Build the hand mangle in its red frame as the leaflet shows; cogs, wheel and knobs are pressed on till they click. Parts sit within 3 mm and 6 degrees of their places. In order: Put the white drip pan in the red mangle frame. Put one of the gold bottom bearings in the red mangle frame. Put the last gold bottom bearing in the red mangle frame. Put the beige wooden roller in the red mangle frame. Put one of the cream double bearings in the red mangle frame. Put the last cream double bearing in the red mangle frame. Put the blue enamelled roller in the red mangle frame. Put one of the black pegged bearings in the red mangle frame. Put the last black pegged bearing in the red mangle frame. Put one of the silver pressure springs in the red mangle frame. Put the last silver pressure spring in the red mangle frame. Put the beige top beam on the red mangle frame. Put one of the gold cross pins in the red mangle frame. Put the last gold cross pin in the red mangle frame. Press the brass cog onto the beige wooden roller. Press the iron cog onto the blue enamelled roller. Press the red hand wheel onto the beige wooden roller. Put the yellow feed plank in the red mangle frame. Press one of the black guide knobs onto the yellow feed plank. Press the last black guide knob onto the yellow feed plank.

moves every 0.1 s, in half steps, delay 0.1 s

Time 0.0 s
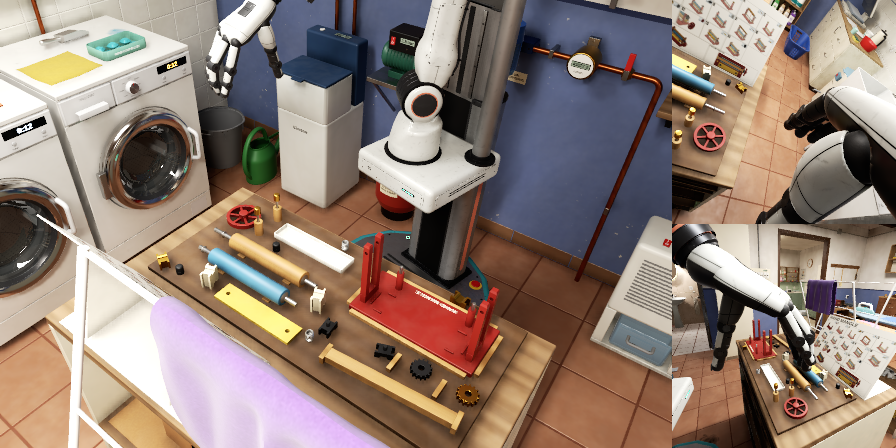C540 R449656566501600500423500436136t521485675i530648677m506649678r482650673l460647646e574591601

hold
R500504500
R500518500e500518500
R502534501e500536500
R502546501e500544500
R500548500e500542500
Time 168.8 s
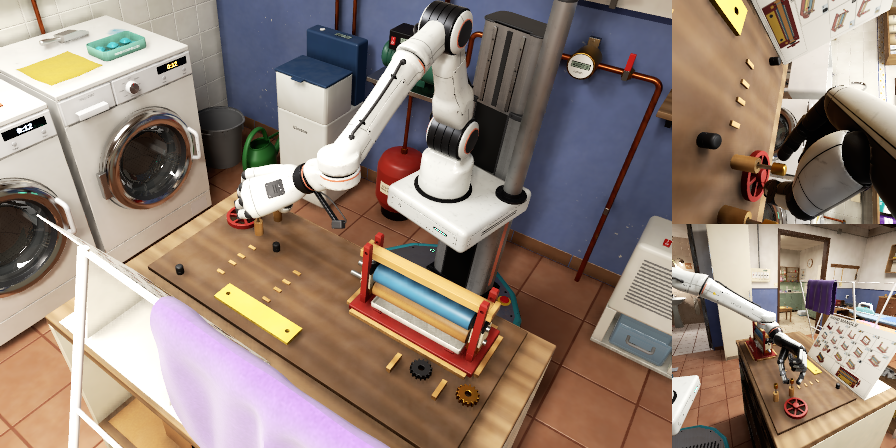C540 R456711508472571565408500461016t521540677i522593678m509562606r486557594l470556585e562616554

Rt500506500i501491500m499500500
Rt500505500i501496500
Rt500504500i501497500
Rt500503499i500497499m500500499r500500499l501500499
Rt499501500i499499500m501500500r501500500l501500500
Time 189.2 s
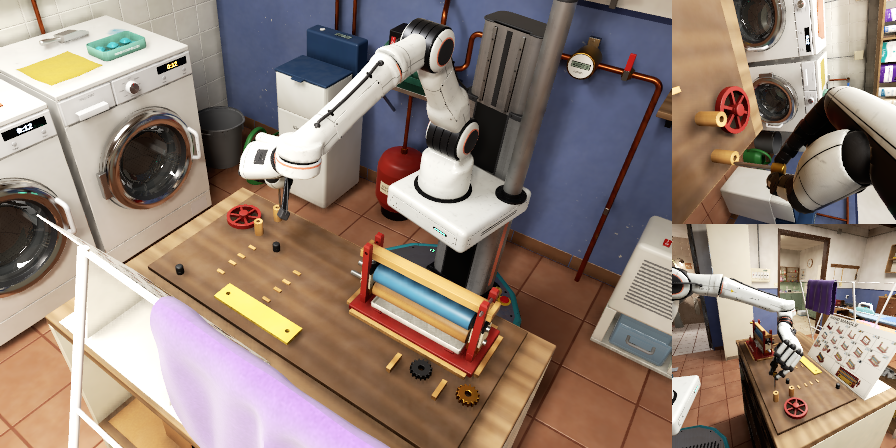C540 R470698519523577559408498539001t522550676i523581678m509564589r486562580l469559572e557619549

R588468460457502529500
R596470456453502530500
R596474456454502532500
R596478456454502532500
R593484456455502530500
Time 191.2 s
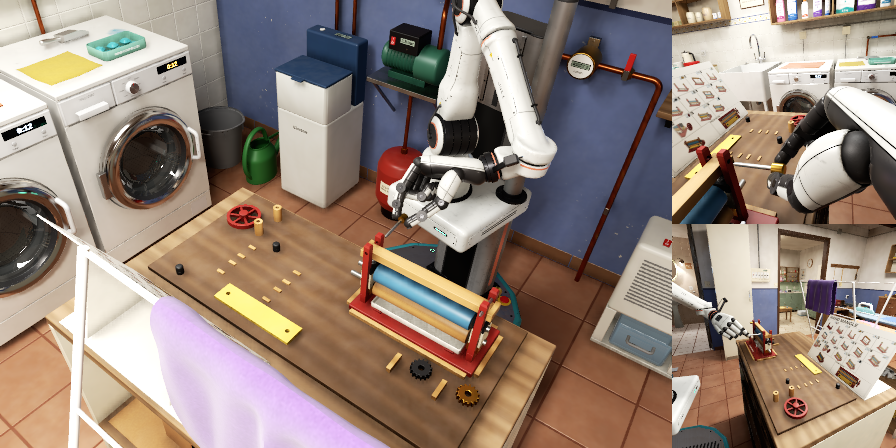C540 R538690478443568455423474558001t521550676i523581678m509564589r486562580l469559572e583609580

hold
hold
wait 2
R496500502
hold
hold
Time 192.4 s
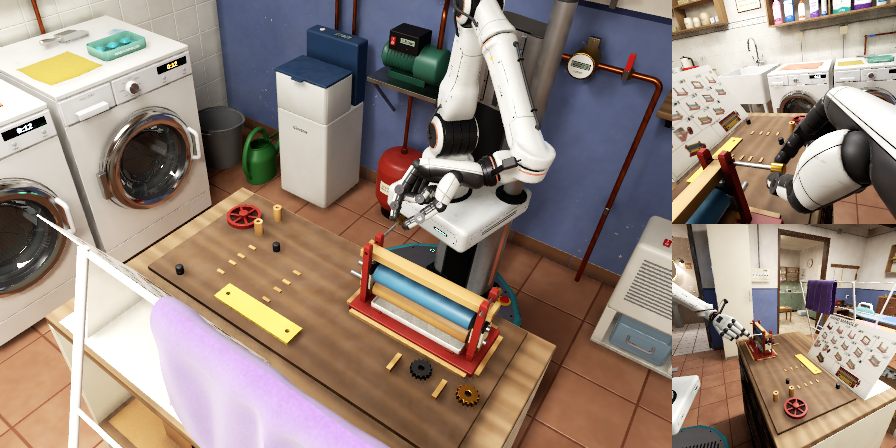C540 R537691477440565454425474561001t522550676i523581678m509564589r486562580l469559572e584609577

hold
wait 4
R497500500
R495500496
R494500495
R495498496
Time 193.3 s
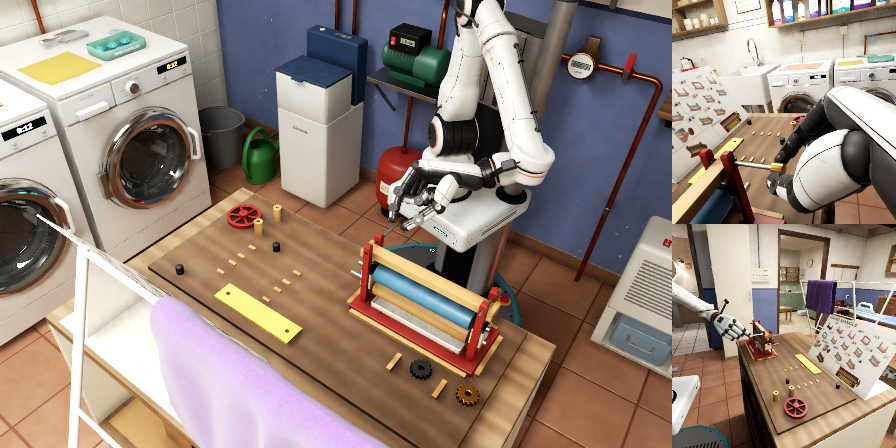C540 R536691476440565454425474561001t522550676i523581678m509564589r486562580l469559572e584609576

R496498499
R497498500
hold
hold
hold
R498498499497498500500
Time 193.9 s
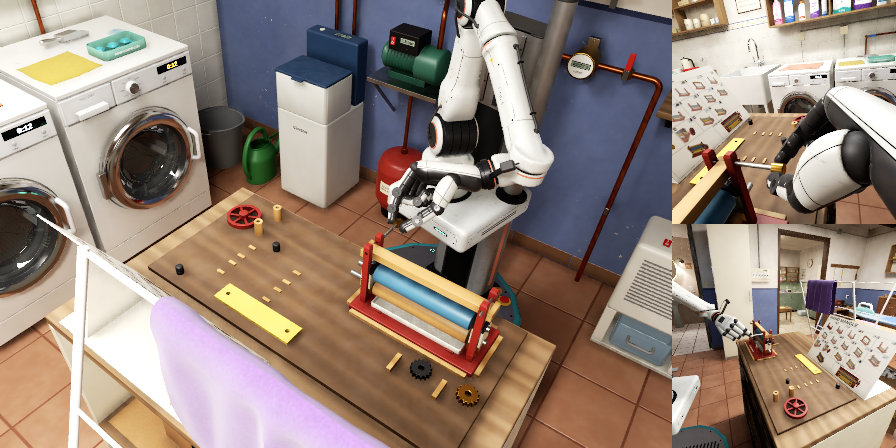C540 R536691475440565454425474561001t522550676i523581678m509564589r486562580l469559572e584609576

R495498496496494502500
R488500490
R483500483
R481498476
R481498476
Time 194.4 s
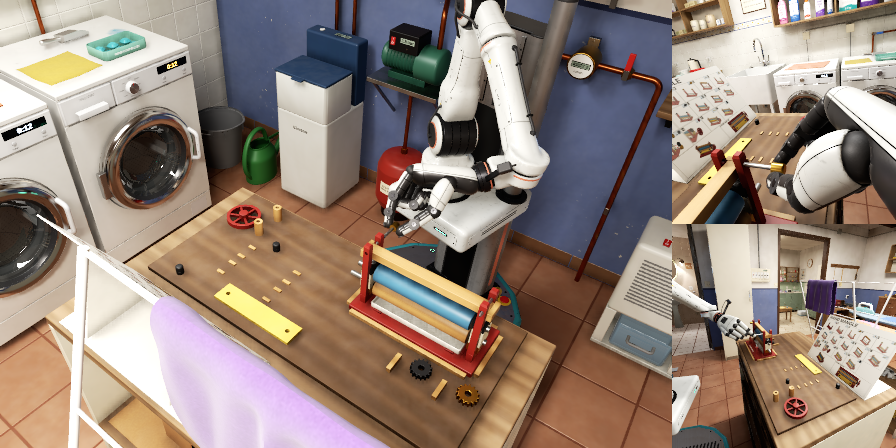C540 R533691471441564451424474559001t522550676i523581678m509564589r486562580l469559572e584609574

R481498479
R482498481
R485498484
R486498485
R488498487
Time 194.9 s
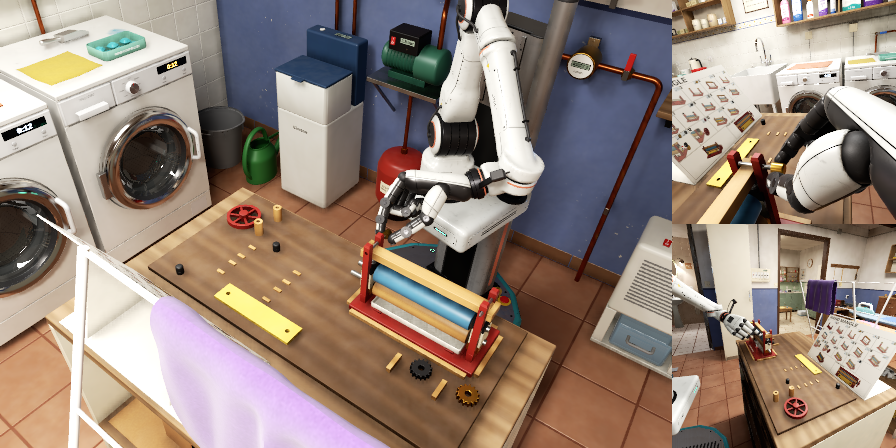C540 R528691465441564451424474559001t522550676i523581678m509564589r486562580l469559572e585610569

R489500488
R492500493
hold
hold
hold
hold
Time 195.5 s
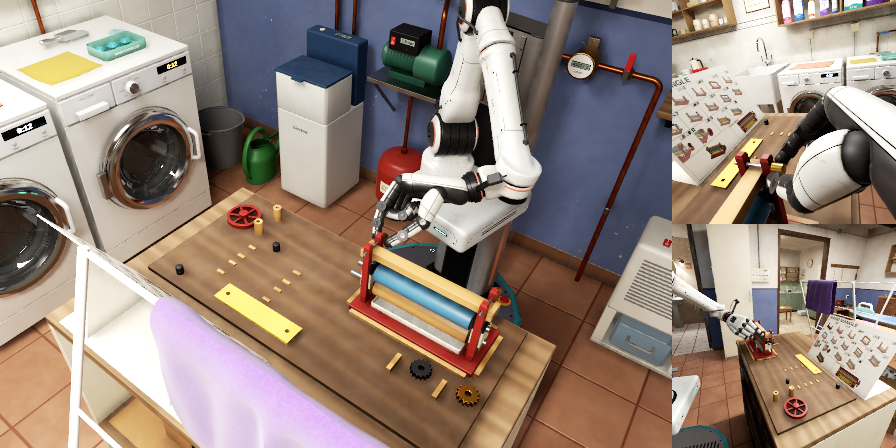C540 R527691463441564451424474559001t522550676i523581678m509564589r486562580l469559572e585610567

R500496503
hold
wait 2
Rt501507498i501492498
Rt501500500i500499500
Rt500499500i500501500
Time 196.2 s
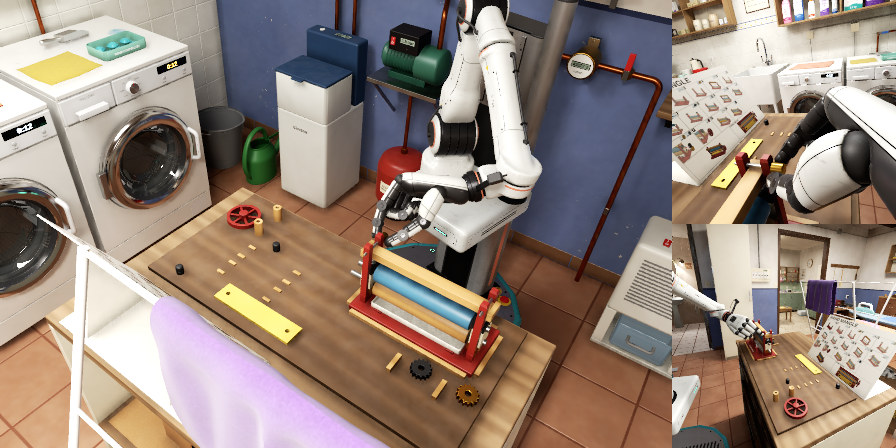C540 R527691463441564451424474559002t522549676i522582678m509564589r486562580l469559572e585610568

Rt500499500i500501500
Rt500499500i500502500
Rt500498500i500503500
Rt500493500i499508499m500499506r500497504l501498503
Ri499507500r500498504l501496505
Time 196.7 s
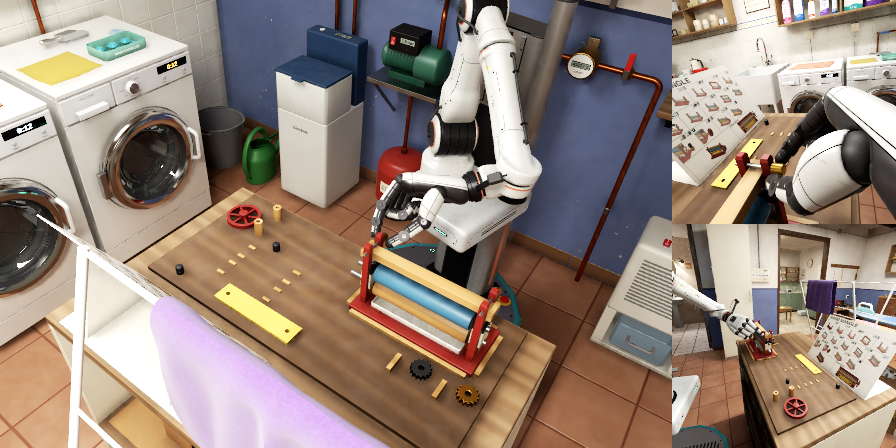C540 R527691463441564451424474559008t522545676i522587678m509563591r486560581l469559573e585610568

Rt499496500m500499511r500497509l500499506
Rr500499506l500499504
Rm499501505
Rm499500503r500500503l501500502
Rm500500503l501500502
Ri499500500m500500503r500500503l501500502
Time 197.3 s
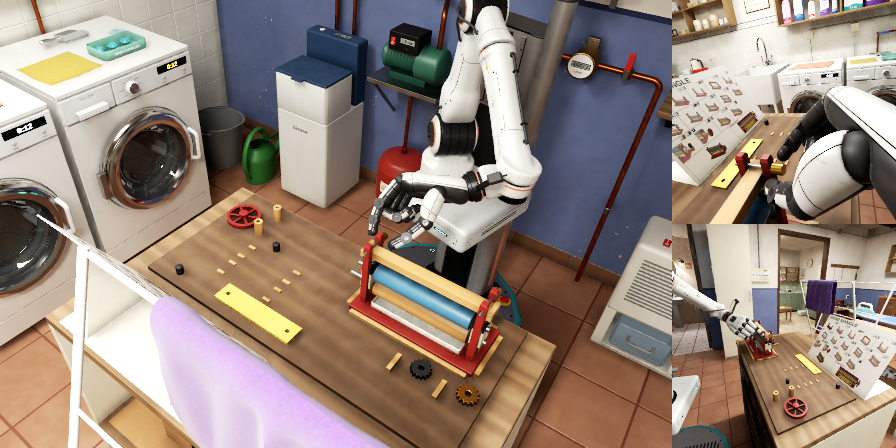C540 R527691463441564451424474559014t521541676i522592678m509562603r486558590l469556580e585610568

R505494504m500500502r500500503l500500502
R512486510r500499502l500500503
R515482516m500500501
R514482515
R509486511
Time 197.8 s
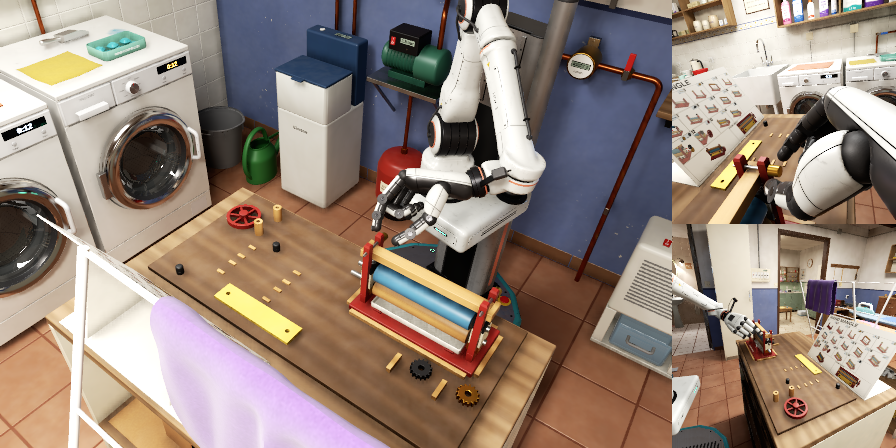C540 R530688465441564451424474559014t521541676i521592678m509562605r486557594l469556584e585609571

Ri501500500m499500500l501500500
hold
R499500502
hold
Rt500498501i499503501
Rt500487503i499517503
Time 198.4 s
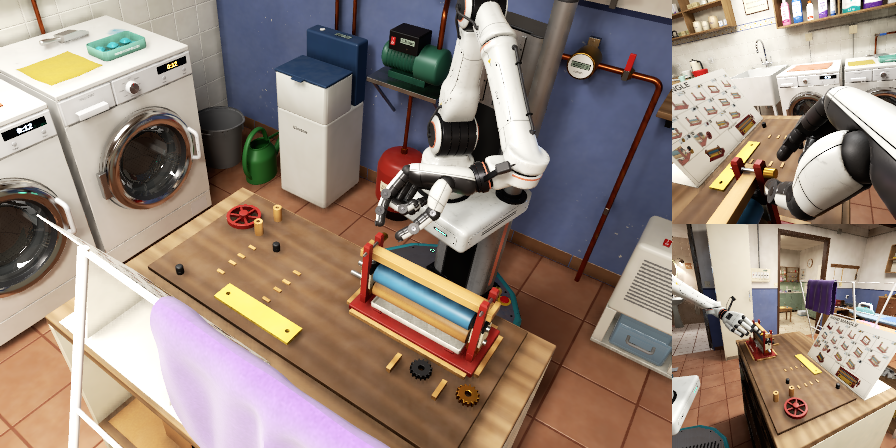C540 R531687466441564451424474559014t521541676i522592678m508562605r486557594l470556584e584609572

Rt500467503i499536502
Rt500454500i500542499m499500500
Rt501462497i501536495
Rt501477495
Rt500490497m501500500
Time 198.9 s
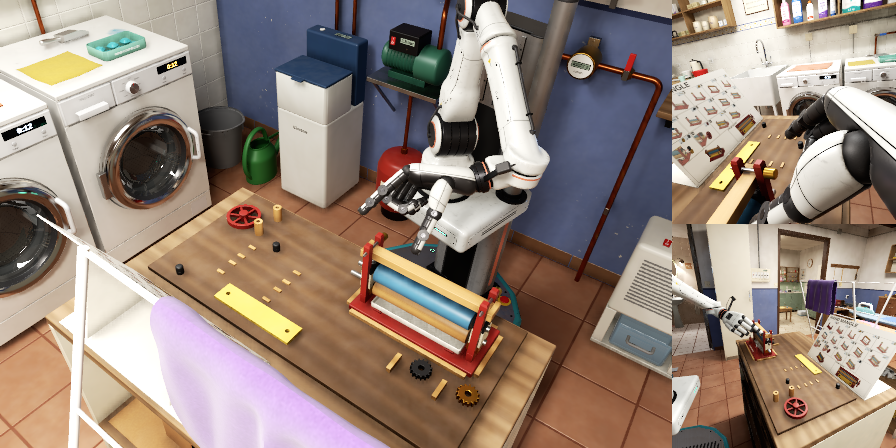C540 R531687466441564451424474559091t522491677i522644678m507562605r486557594l470556584e584609572

Ri499504499
hold
hold
hold
hold
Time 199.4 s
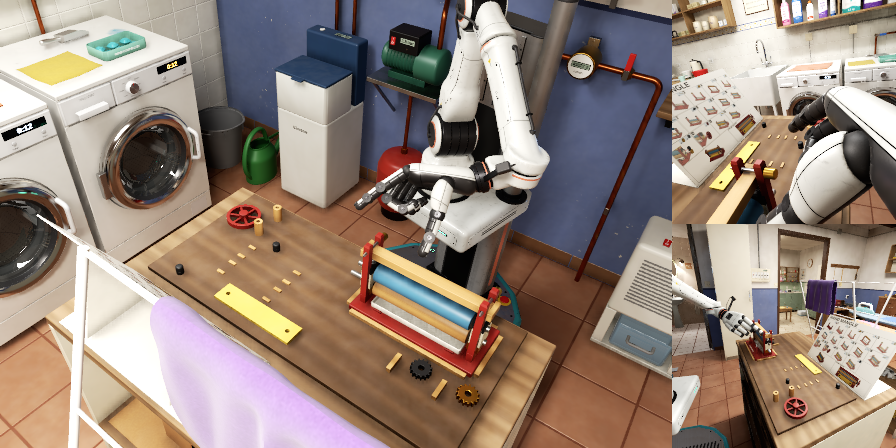C540 R531687466441564451424474559100t522484675i521649676m508562605r486557594l470556584e584609572

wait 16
R515478497503496497500t500509502i500490502
R535458493507490492500t500515502i500484502
R556440488513484488500t500516501i500484501
R568432482519480484500t500511500i500488500
R577428472524476481500t500510500i500488500
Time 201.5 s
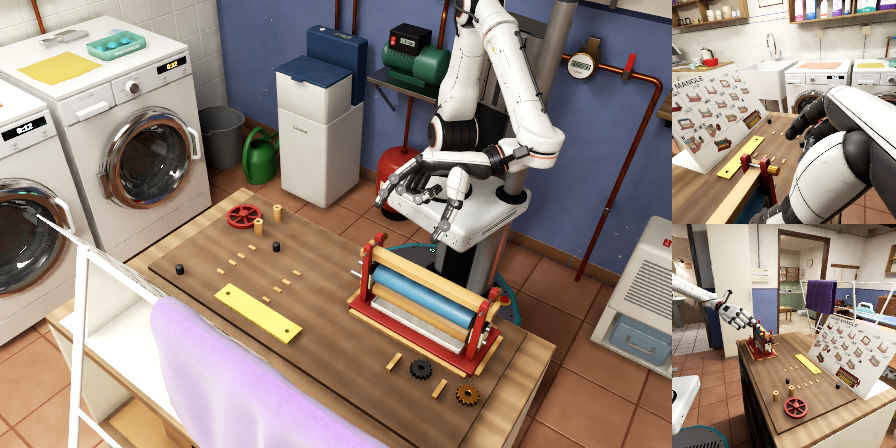C540 R542676463451573452416476549072t522502677i522629678m508562605r486557594l470556584e584609578

R581432464527472481500t500512500i500487500
R578442456531468482500t500511500i500488499
R573454449534466482500t500510500i500488491
R565468440536464483500t500508497i501488483
R555480434534464485500t500509492i501493487
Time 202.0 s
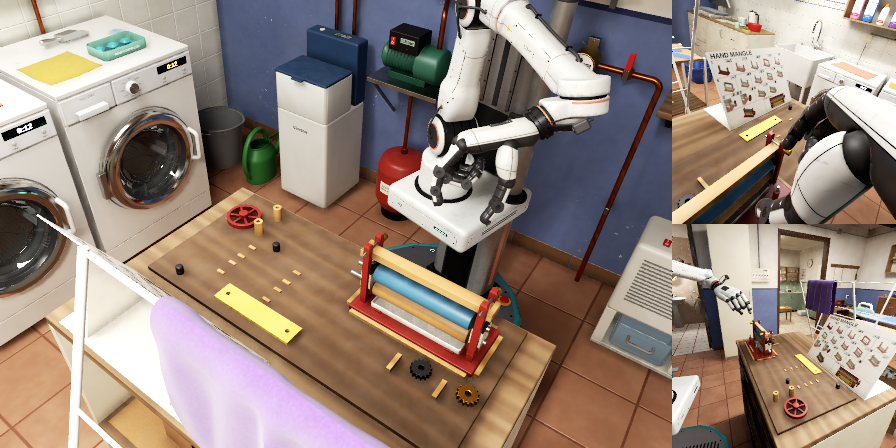C540 R564663451476591467403480516043t522519676i522606668m508562605r486557594l470556584e586609572

R543494426535464488500t501510484i501497491
R531506424535466490500t500507486i500498495
R518520418538466493500t500504490
R509534413538466496500t499501499i500498499
R499548409534466498500t500505500i501495498m500500497r500501498l500500498
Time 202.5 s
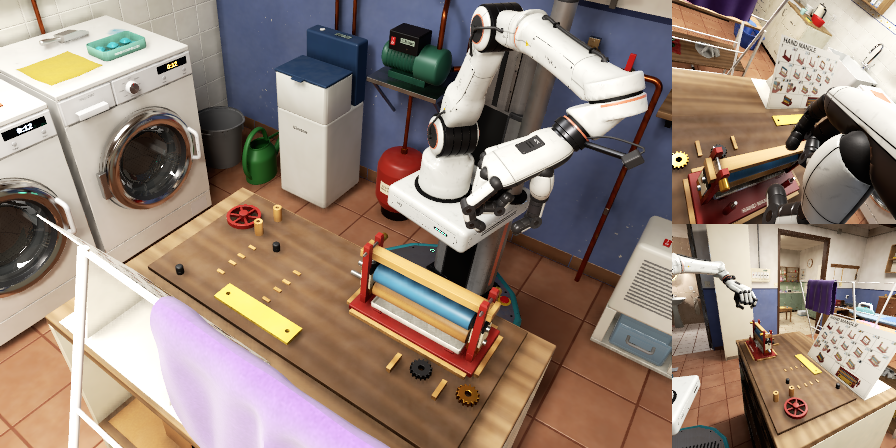C540 R573667431489599499403489480030t522530659i523601658m508562605r486557594l470556584e591616545

R491556410531468501500t500501498i500499500m501500500r499500500l500499500
R482566411529470504500t501503498i501498499m500500499r500500499l500500499
R477576417526474504500t501499497i500503501m500500502r500500501l500500501
R475580425522478506500r500500501
R472586431519480506500
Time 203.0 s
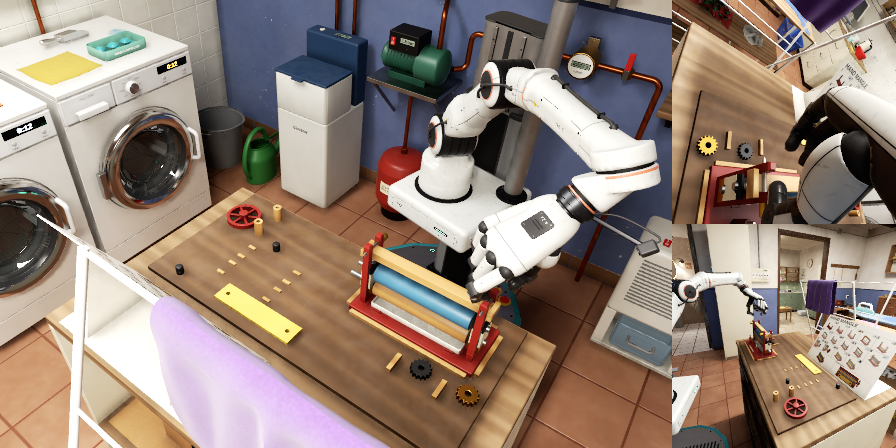C540 R568685409484596525411497454028t523532656i524601657m509562605r486557593l469556584e592637515

R475590441515482505500
R475594449512484505500
R479594460509488505500
R482596469506492505500
R489588480503496503500
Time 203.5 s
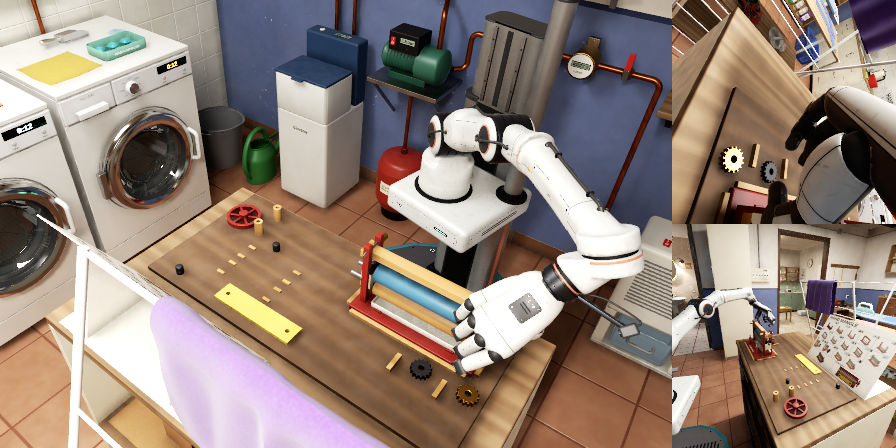C540 R562710397477591535418501443028t523532656i524601657m509562606r486557594l469556584e592658501

R494570489
R497536497497498500500
R499512502
hold
R500500503499500502500
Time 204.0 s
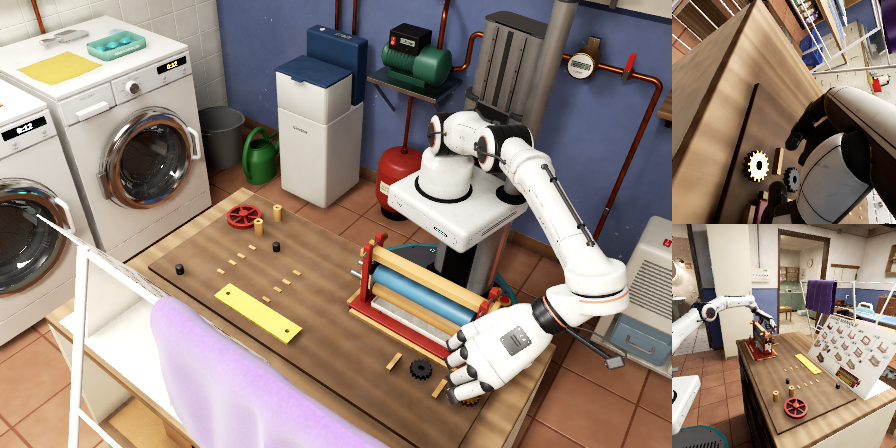C540 R561719396476591535419501442028t523532656i524601657m509562606r486557594l469556584e592660500

R500500503
hold
hold
R500508503
R502520504
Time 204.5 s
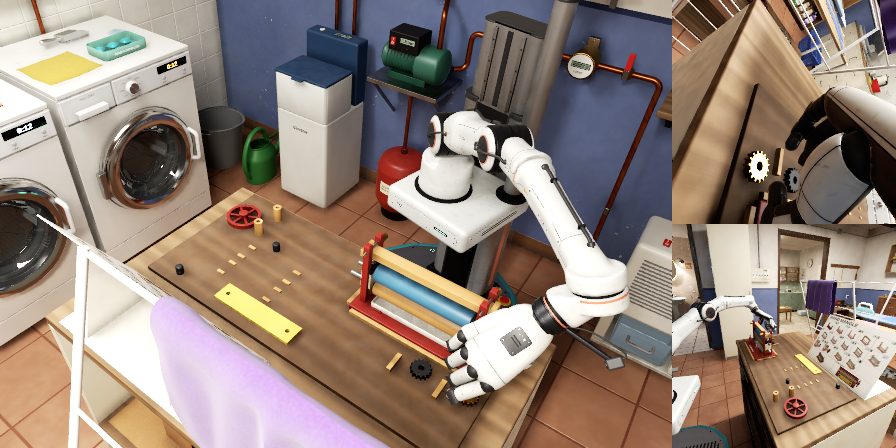C540 R561720396475591535419500442028t523532656i524601657m509562606r486557594l469556584e592660500

R502528504
R502526501
R500524503
R500522503
R500520503
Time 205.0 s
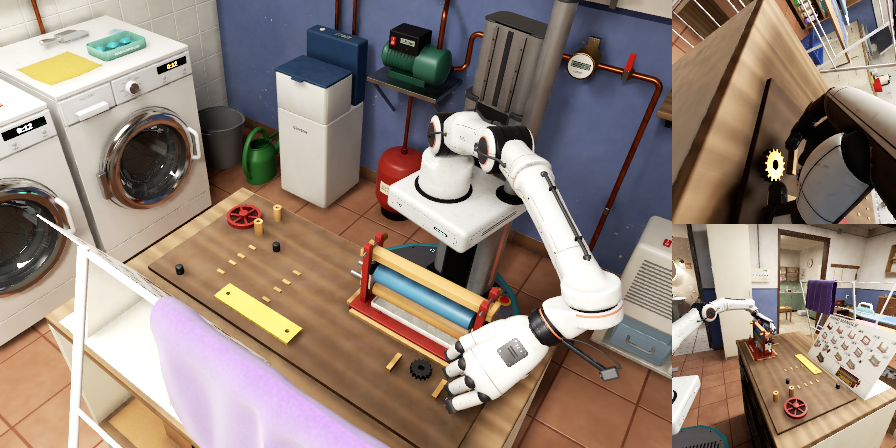C540 R562728396475590535419500442028t523532656i524601657m509562606r486557594l469556584e592660500

R500520503
R500512503
hold
hold
Rt501504499i500496499
Rt501510499i501491499
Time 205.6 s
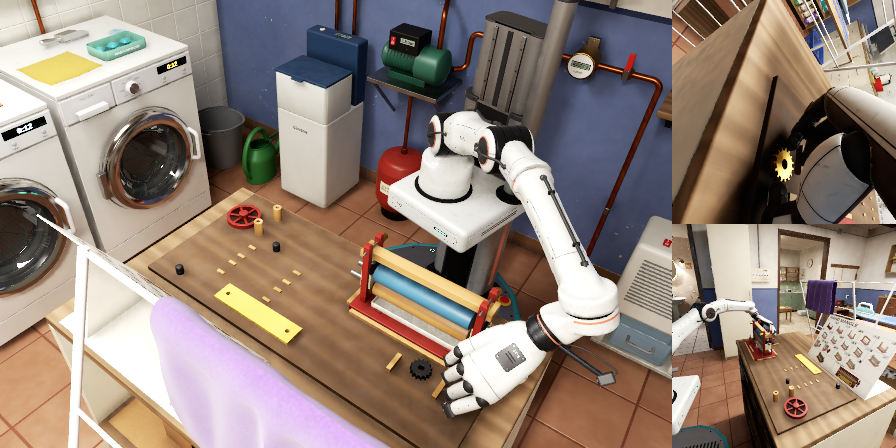C540 R562730396475591534419500442028t523532656i523601657m509562606r486557594l469556584e592660500

Rt501511499i501489499
Rt501504500i501495500
Rt500497499i500499499
Rt500500499i500497499m500500498r500500498l501500499
Rt500503498i501495498m500499495r500500496l501501496
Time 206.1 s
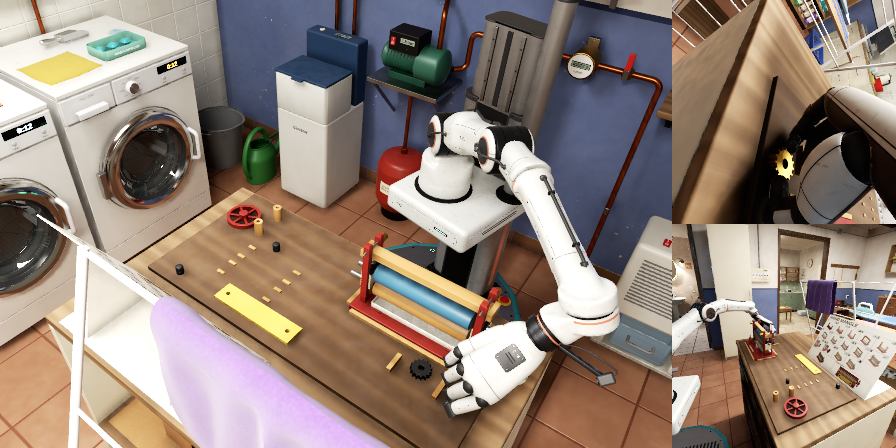C540 R562730396475591534419500442020t524537655i524595656m509562605r486557594l469556584e592660500

Rr500500496
Rt501505499i501494499m500500495r500500496l501501496
Rm500500495r500500496l501501497
R502500504m500500496r500501496l501501497
Rm500500496r500501496l500501497
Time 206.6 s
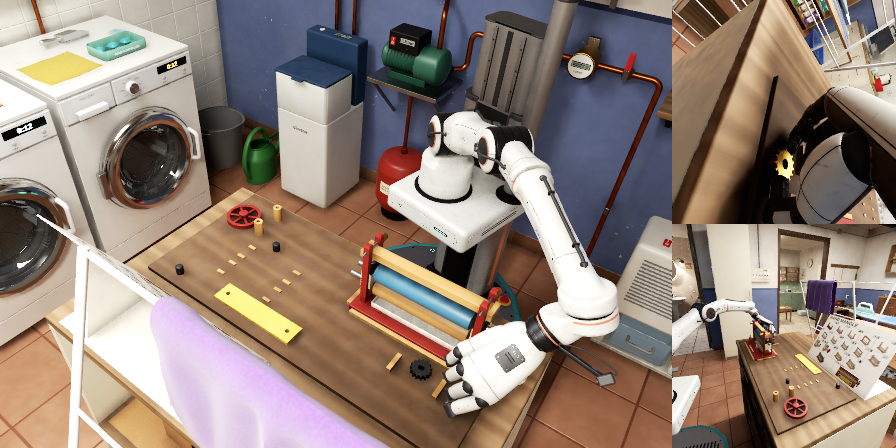C540 R562730396475591534419500442018t524539654i524594656m509561597r486557587l470557578e592660500

Ri501494498m500500496r500501496l500501497
R500490506m500500496r500501496l500501497
R499462504m500501496l500501497
R483430504495498496500r499502498
R458404506488496490500t500505498m500502498r499502498
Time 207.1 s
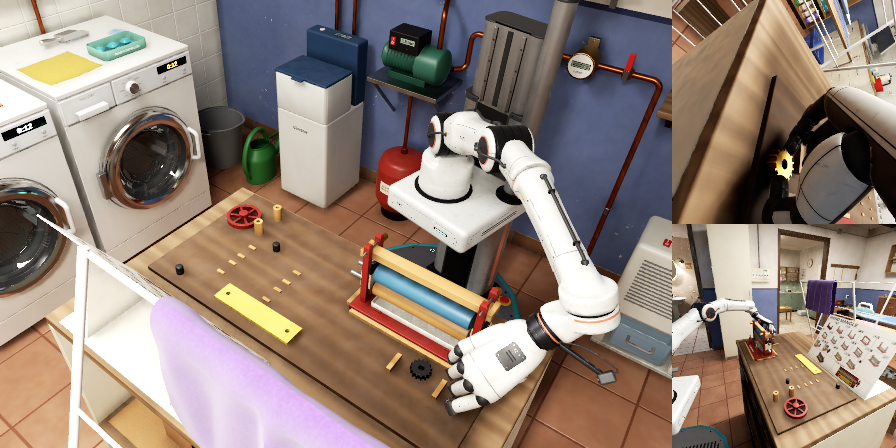C540 R561726396475591534419500442018t524538655i524593656m509562591r486558581l469559573e591657501

R433396510481496486500
R415404516476496482500
R406416519473494479500
R396420529468494475500
R393426537464492471500
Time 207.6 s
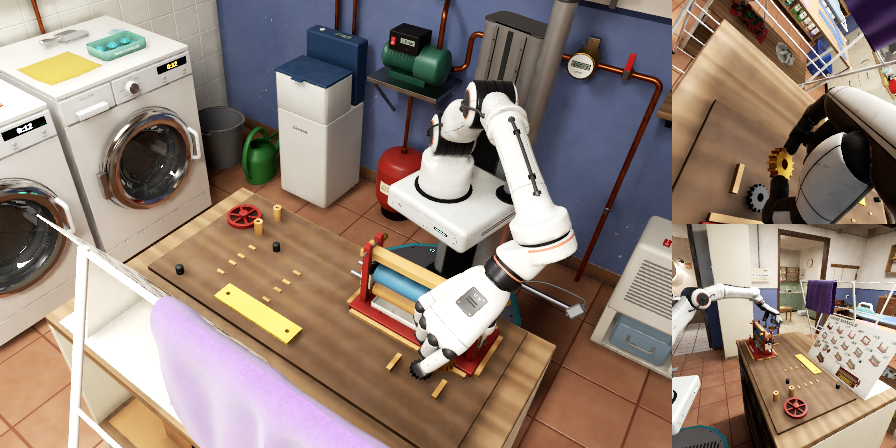C540 R542703398489598515422501437019t524538654i524593656m509563589r486560580l469559573e578633519

R397436546462492470500
R404446552464494469500
R418456558465494470500
R435466557468494472500
R445472558470494474500
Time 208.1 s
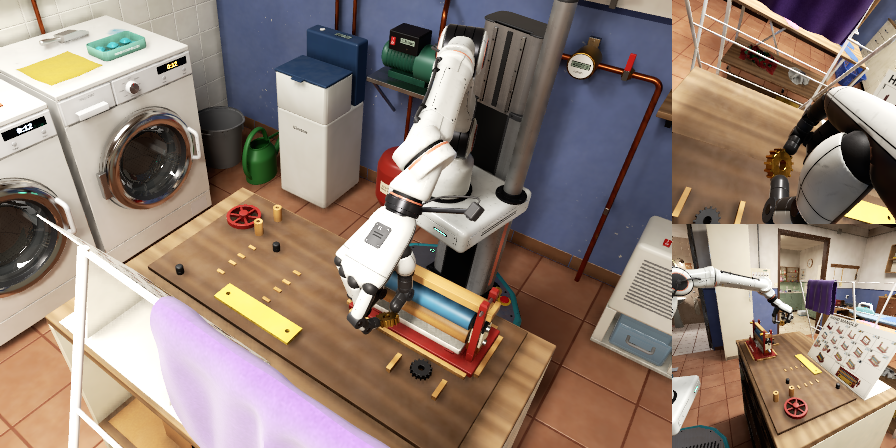C540 R519689409516597485427501432017t524539654i525592656m509563589r486560580l469559573e568619543

R450478560473496474500
R456484565474496475500
R464488566477494475500
R468494573475494473500
R475502584474494469500
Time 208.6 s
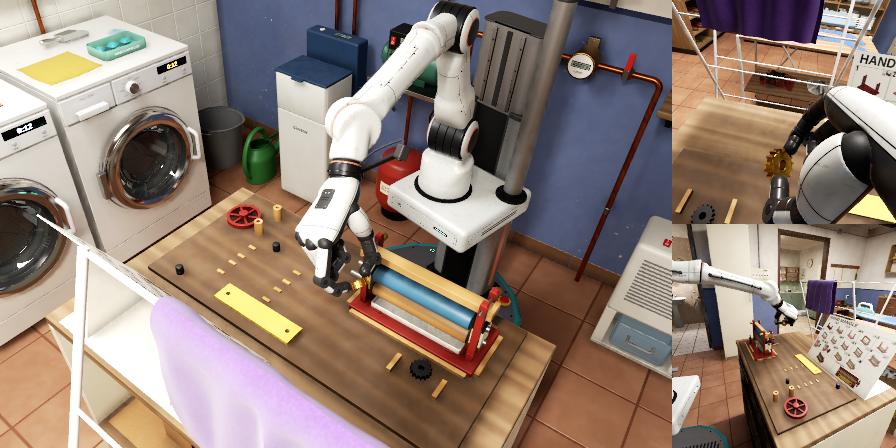C540 R508684424539585464431501428017t524539654i525592656m509563589r486560580l469559573e565614557

R480508594472492468500
R488520606471492467500
R497538616470490464500
R505560616472490462500
R511580600478492468500
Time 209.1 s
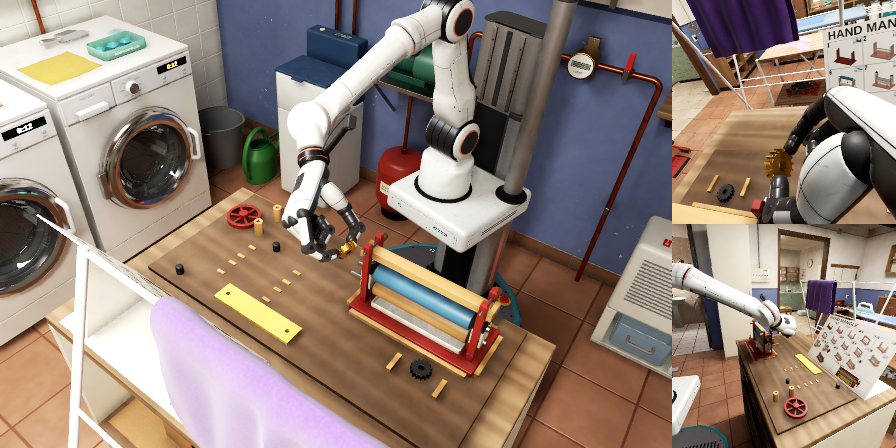C540 R506689451562558448436500423017t524539654i524592656m509563589r486560580l469559573e561613566

R512598574484494476500
R509606542492494485500
R507602519497494492500
R505580507
R505550504
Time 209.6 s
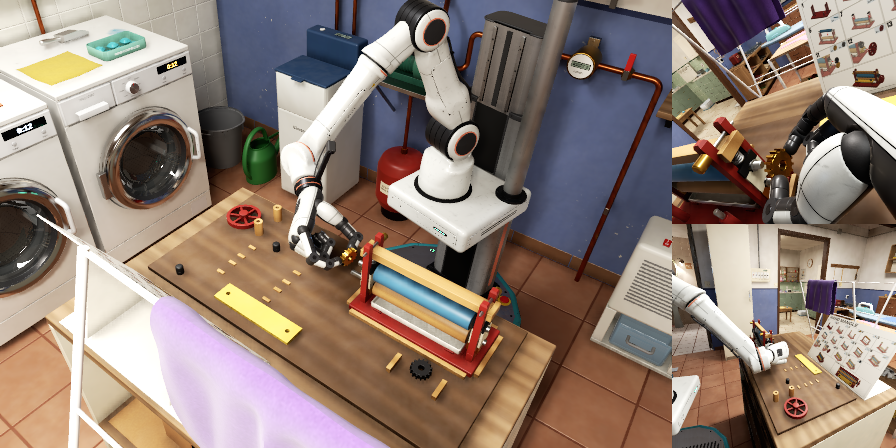C540 R509714464572542444439500421017t524539654i524592656m509563589r486560580l469559573e546620560

hold
hold
hold
hold
hold
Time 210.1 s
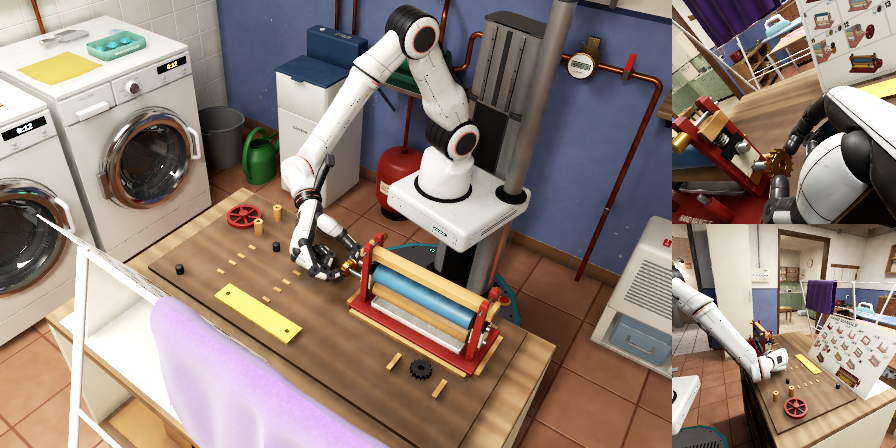C540 R509718464572542445439501421017t524539654i524592656m509563589r486560580l469559573e545620560

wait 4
R502498501
hold
hold
R500500500493492502500
R497502497486482501500
R495504496483478501500
R497502497484480500500
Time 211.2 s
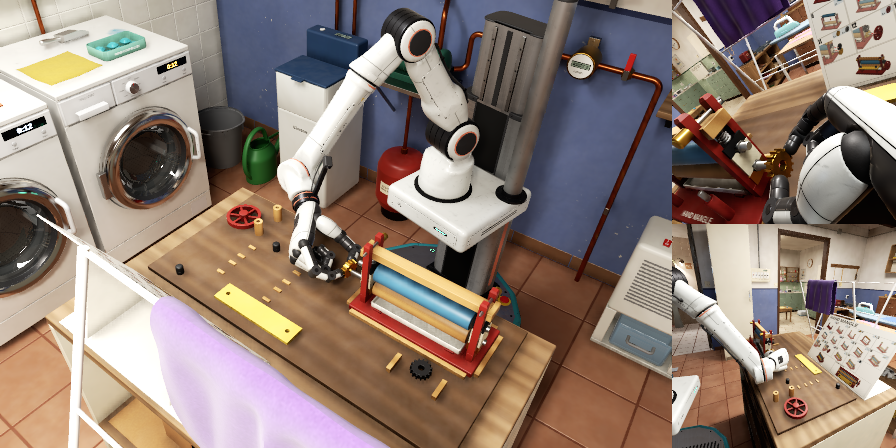C540 R509719464576539449446495416017t524539654i524592656m509563589r486560580l469559573e538625557

R500500497490488499500
R501498498496496499500
Rt501506498i500496499r500502499
hold
R502500501
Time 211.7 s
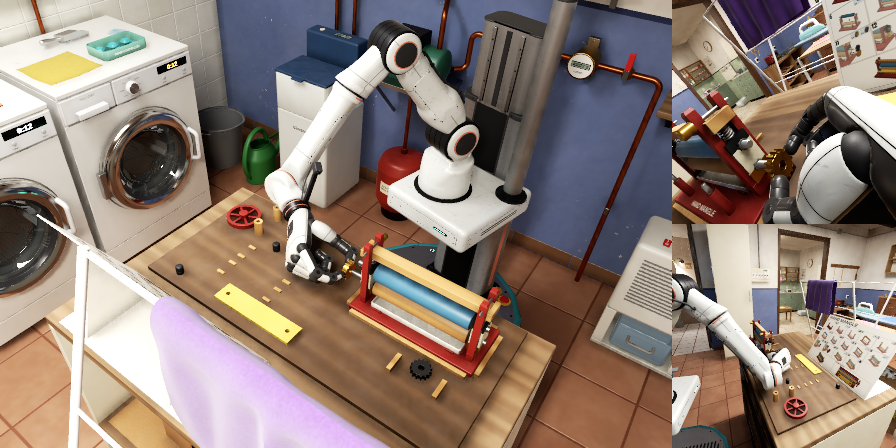C540 R509719463580536452452490413017t524539654i524592656m509563589r486561580l469559573e535628555

hold
hold
hold
R503498500
R507498498
R508498497
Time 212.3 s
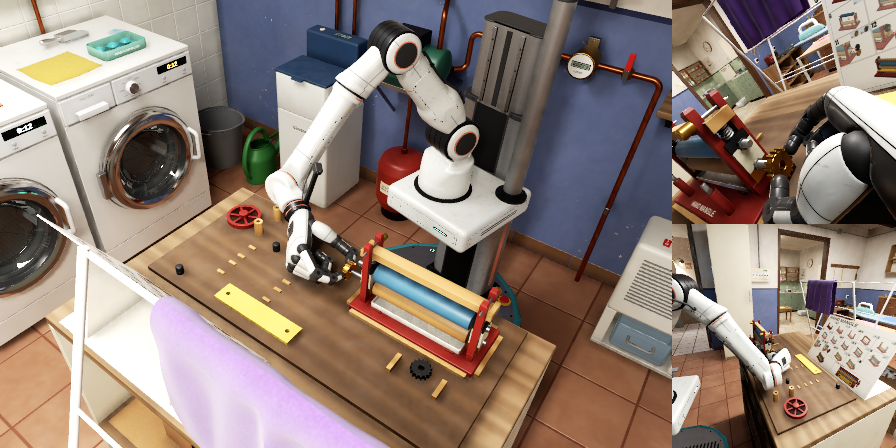C540 R510719463580536452452490413017t524539654i524592656m509563589r486561579l469559573e535628555

R507498498
R504498498
hold
hold
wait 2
R510498495500498500500t501508497i501493498
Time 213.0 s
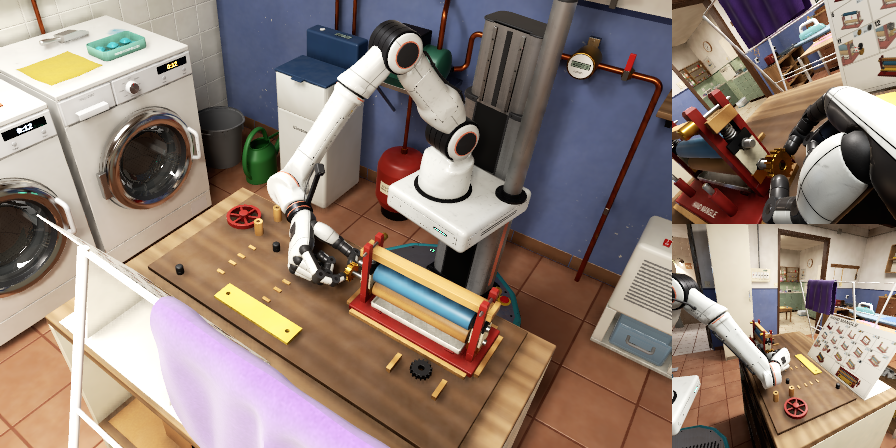C540 R511719462580536452452490413017t524539654i524592656m509563589r486561579l469559573e535627555

R519498490t502511496i502491497
R523498486500496500500
R522498487i502490496
R518498489
R515498492
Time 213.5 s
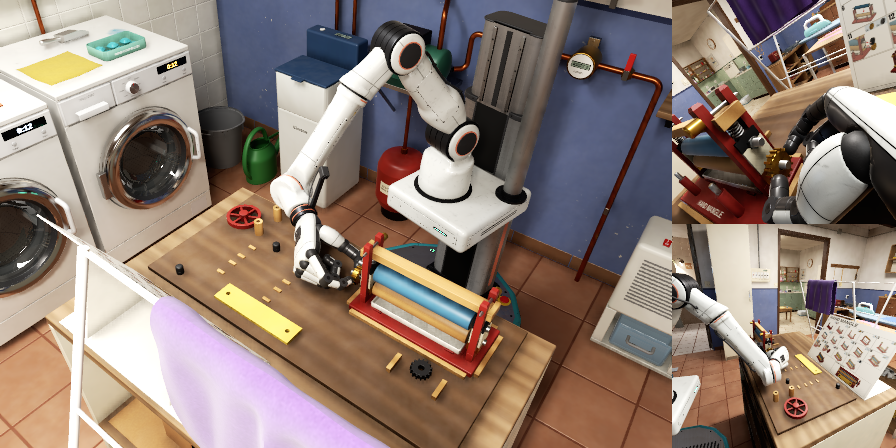C540 R515719459581536454454490412017t524539655i525592656m509563589r486561579l469559573e537627553

R511498494
R510498495
R510498495500498500500
R508498497
R503498500
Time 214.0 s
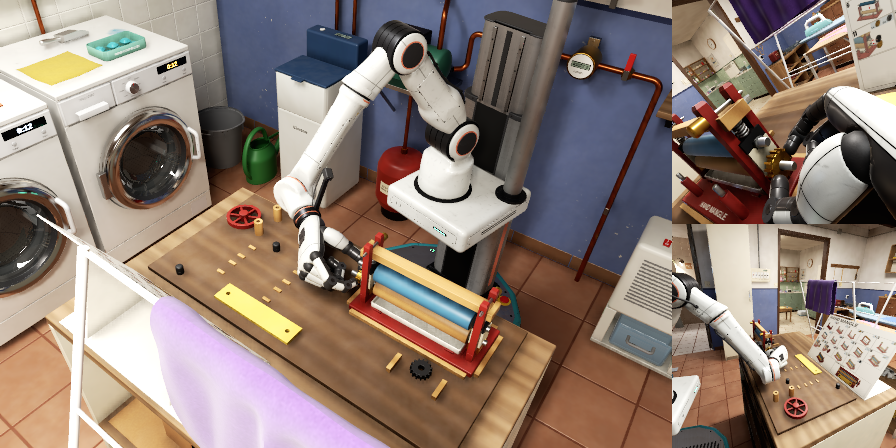C540 R517719458581536455455490411017t524539654i525592656m509563589r486561579l469559572e537627552

R500498503
R498498506
R496498507
R495498506
hold
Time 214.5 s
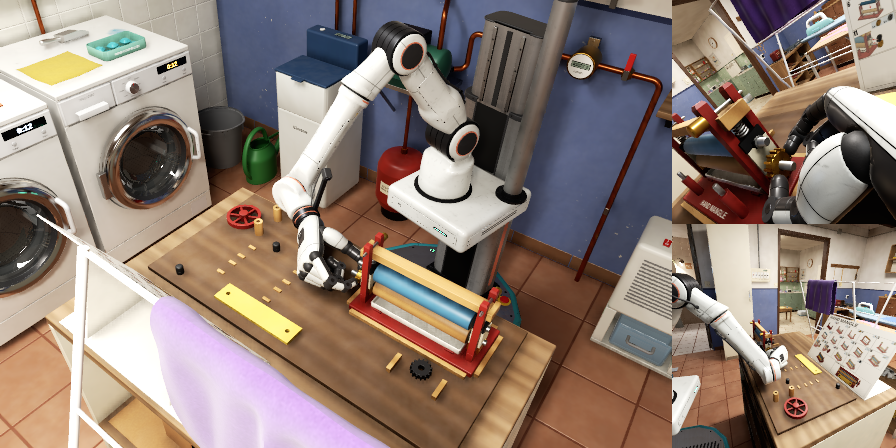C540 R516719458582536455455490411017t524539655i525592656m509563589r486561579l469559572e537627552

hold
Rt501509497i501493498
Rt500503499i500497499
Rt500499500i500501500
Rt500498500i500502500
R500498503t500498500i500502500
Rt500497500i500503500
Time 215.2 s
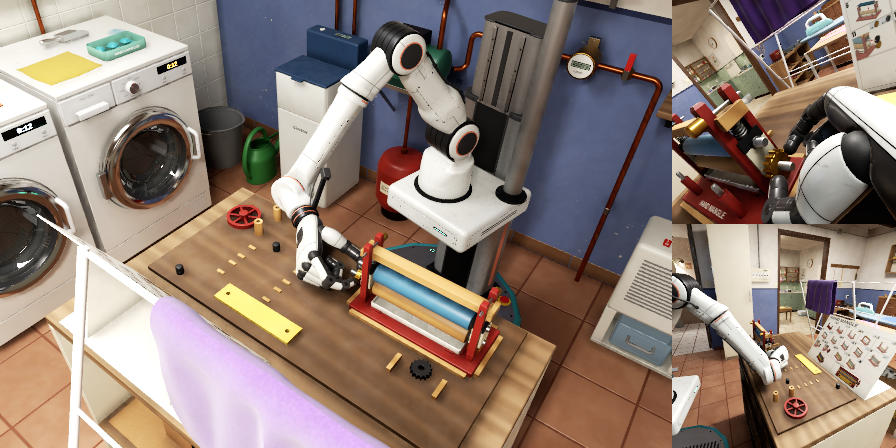C540 R516719459582536455455490411020t525537655i525593656m509563589r486561579l469559572e537627553

Rt499494500i499506500m500499505r500499502l500499502
Rt498494502i498508502m500499508r500497508l500499505
Rm500500508r500498505l500498504
Rm500500509r500496506l501498507
Rm500499508r500497505
